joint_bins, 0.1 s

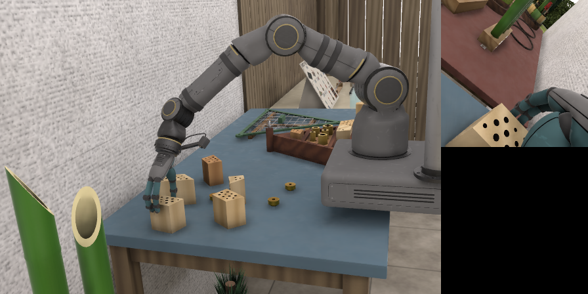R joints -21 51 -3 78 52 44 -97, 528 265 66, 0 -1 -100, 17 98 0, 60, tips 12 3 104, 20 76 105, 5 76 105. Torso joints 583. Base. Camera 19 1157 491, 36 -89 -28, -93 -35 -8

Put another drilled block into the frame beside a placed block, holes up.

128 128 128 128 128 128 128 186 128 130 128 128 126 128 128 127 128 128 128 128 128
